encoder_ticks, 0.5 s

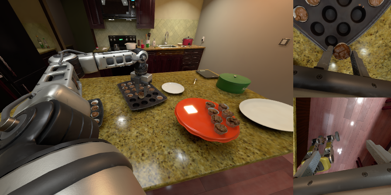R joints 10 136 15 98 140 -104 17, 300 -356 396, 0 0 -100, 0 -100 0, 110. L joints 116 81 -114 97 -86 91 33, 397 461 125, 1 1 -100, 32 -95 -1, 43. Torso joints 465. Base. Head 49 35. Camera 97 67 441, 53 62 -58, 76 -65 0
2159,3593,2223,3169,3646,867,2246,110,3369,2968,749,3146,1065,3084,2429,43,465,0,0,2048,2609,2452

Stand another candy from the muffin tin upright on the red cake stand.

2158,3593,2224,3166,3647,866,2245,110,3389,2835,787,3245,1144,3102,2732,40,464,0,0,2048,2609,2452
